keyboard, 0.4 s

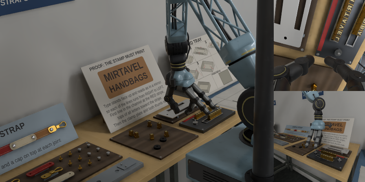R 139 744 1740, 5 100 -2, 87 -5 -48, 21, tips 0 -23 176, 30 125 157, 0 21 178, -30 123 158. Base. Camera 809, -2 35 94, 100 6 0

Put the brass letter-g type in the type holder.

> a100 f1 s8 q12
